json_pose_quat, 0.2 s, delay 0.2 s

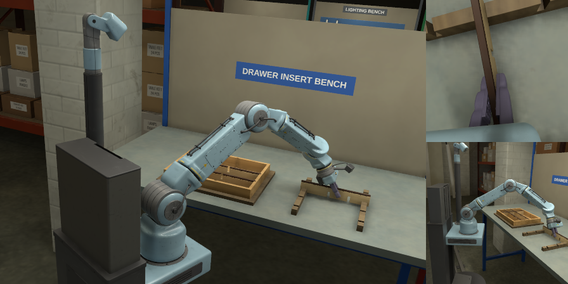R 706 -247 912, 21 -52 -83, -92 -39 1, 7. Base. Camera -686 -907 1631, 68 65 -35, 71 -70 6
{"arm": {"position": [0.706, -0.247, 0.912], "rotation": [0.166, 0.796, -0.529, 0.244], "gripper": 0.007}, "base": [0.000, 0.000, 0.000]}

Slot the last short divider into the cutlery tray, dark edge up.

{"arm": {"position": [0.705, -0.245, 0.944], "rotation": [0.168, 0.794, -0.532, 0.243], "gripper": 0.000}}
